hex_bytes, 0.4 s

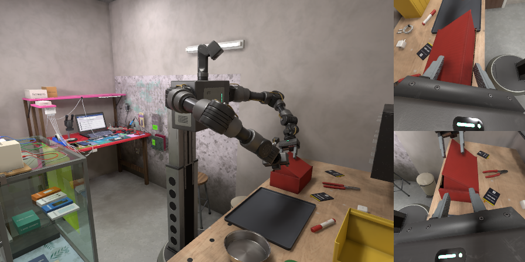R 417 413 1040, 55 52 66, 83 -29 -47, 45. L 528 445 1231, -33 60 -72, -71 35 62, 70. Base. Camera 571, 0 23 97, 100 0 0

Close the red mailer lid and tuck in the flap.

63080B5936657D1B4597E72A97D8B47F280D7FC39F800800800
